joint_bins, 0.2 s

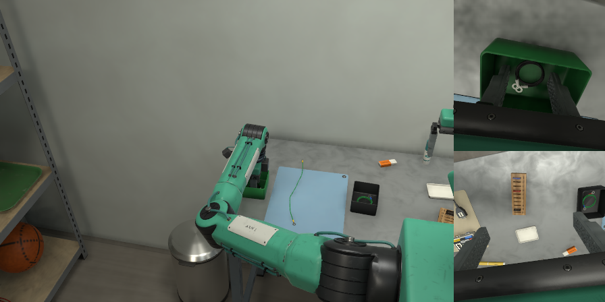R joints 112 17 -92 92 -69 93 -105, 547 3 311, 0 0 -100, 0 100 0, 110. L joints 52 55 -44 69 65 -94 -82, 644 558 19, 0 1 -100, 100 5 0, 50. Torso joints 588. Camera -522 286 1093, 76 24 -61, 26 -96 -6

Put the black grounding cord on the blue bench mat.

128 128 128 127 128 128 128 255 127 127 128 126 127 131 127 115 128
